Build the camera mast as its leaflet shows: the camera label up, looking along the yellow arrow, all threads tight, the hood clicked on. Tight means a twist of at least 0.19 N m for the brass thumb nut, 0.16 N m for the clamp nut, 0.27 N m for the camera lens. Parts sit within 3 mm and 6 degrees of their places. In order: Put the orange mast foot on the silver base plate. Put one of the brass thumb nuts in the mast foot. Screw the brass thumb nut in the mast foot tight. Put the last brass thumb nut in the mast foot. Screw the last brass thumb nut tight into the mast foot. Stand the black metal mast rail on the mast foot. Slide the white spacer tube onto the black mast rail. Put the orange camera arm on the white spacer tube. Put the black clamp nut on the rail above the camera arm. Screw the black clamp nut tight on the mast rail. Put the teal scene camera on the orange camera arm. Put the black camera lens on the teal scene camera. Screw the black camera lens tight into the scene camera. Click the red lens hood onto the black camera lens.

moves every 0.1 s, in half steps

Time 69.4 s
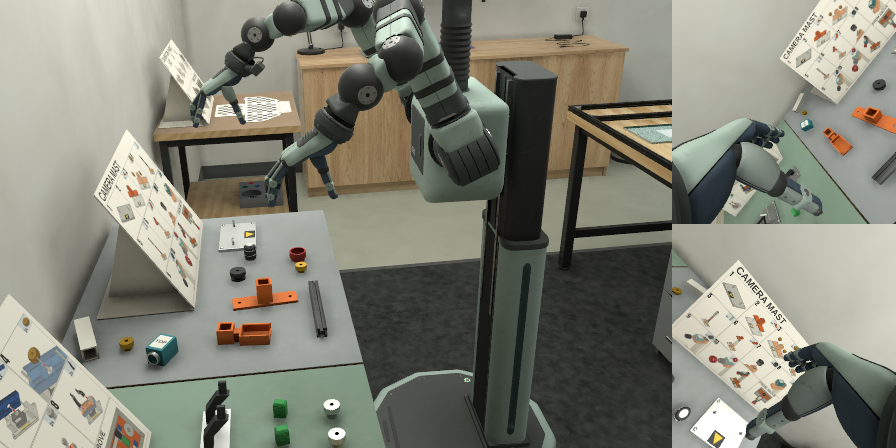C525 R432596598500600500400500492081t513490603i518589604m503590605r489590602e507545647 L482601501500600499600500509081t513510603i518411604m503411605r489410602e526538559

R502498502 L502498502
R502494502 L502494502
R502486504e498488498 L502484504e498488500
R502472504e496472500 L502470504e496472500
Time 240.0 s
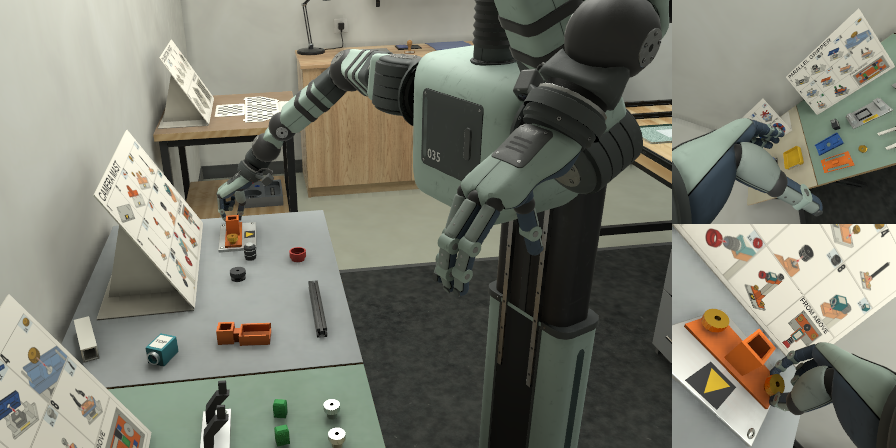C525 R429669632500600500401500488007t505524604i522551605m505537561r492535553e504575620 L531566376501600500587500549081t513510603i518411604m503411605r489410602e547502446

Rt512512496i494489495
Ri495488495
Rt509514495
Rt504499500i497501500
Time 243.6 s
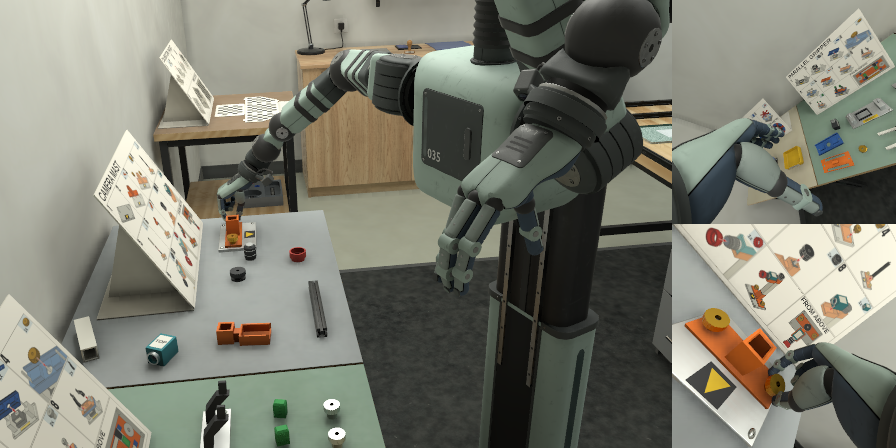C525 R429669632500600500401500488004t502527605i525549605m505537561r492535553e504575620 L531566376501600500587500549081t513510603i518411604m503411605r489410602e547502446

Rt512509497i493490495
Rt512510496i493490495
Rt512511496
Rt511512496i494489495
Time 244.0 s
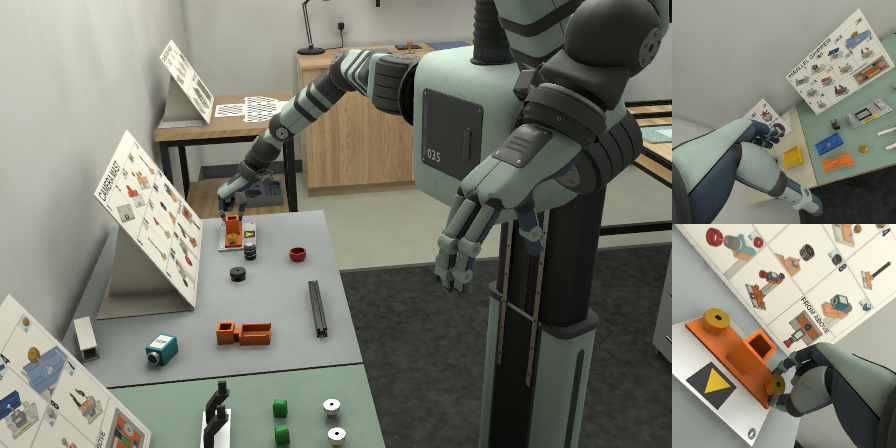C525 R429669632500600500401500488009t507523604i519552605m505537561r492535553e504575620 L531566376501600500587500549081t513510603i518411604m503411605r489410602e547502446

Rt510514496
Rt509514496i498487496
Rt504499500i498502500
Rt502496499i498504500
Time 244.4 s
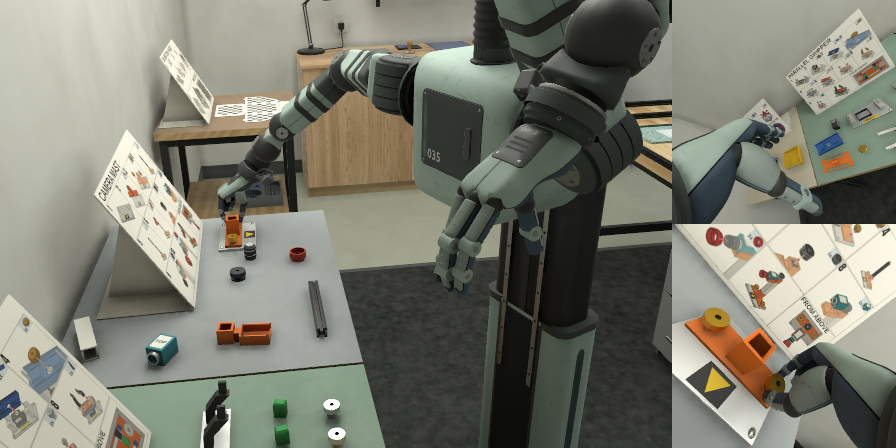C525 R429669633500600500401500488011t514522604i513554605m505537561r492535553e504575620 L531566376501600500587500549081t513510603i518411604m503411605r489410602e547502446

Rt501495500i499505500
Rt497496500i503503500
Rt490499500i509501500
Rt485504500i514496500
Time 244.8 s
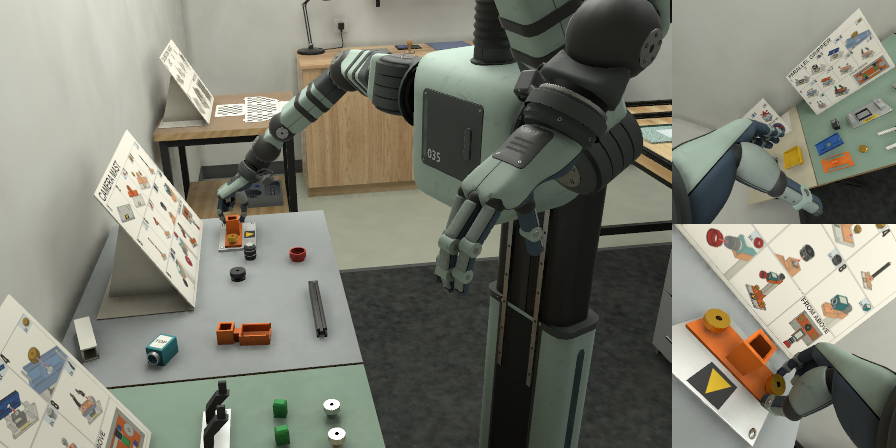C525 R429669632500600500401500488018t511517604i516558605m505537561r492535553e504575620 L531566376501600500587500549081t513510603i518411604m503411605r489410602e547502446

Rt485507500i512494500
Rt493509500i506492500
Rt502512499i498489498
Rt510514498i493486496
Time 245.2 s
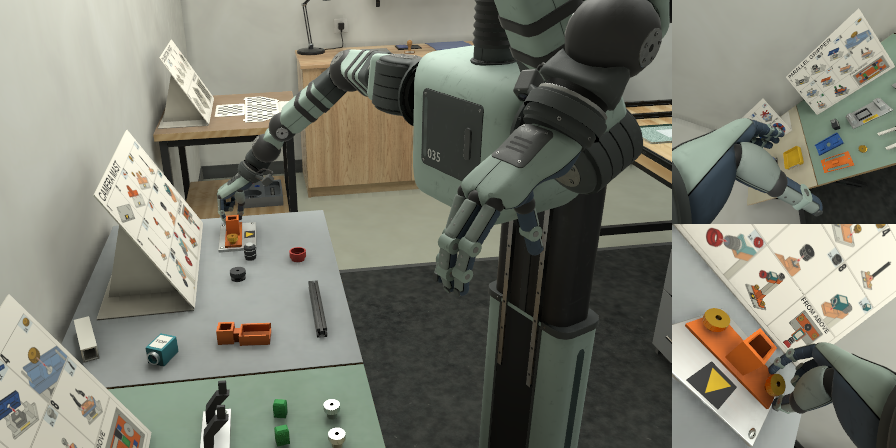C525 R429669632500600500401500488005t499526604i527550605m505537561r492535553e504575620 L531566376501600500587500549081t513510603i518411604m503411605r489410602e547502446

Rt512509499
Rt512507499i494490496
Rt512507499i494490496
Rt511508498i493490496
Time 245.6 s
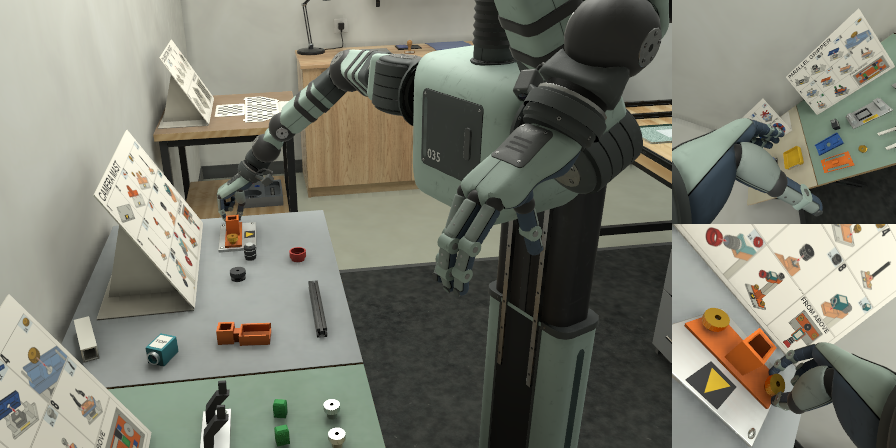C525 R429669632500600500401500488004t503526604i525549605m505537561r492535553e504575620 L531566376501600500587500549081t513510603i518411604m503411605r489410602e547502446

Rt512510497i493490495
Ri493490495
Rt512512496i494489495
Rt511513496i495488495
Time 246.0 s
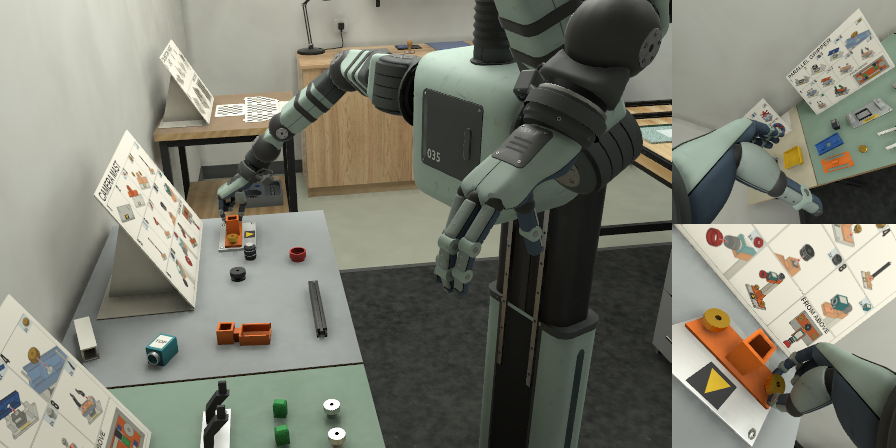C525 R429669632500600500401500488009t507523604i518553605m505537561r492535553e504575620 L531566376501600500587500549081t513510603i518411604m503411605r489410602e547502446

Rt510514496
Rt505499500i497501500
Rt504497500i498503500
Rt503495500i498505500
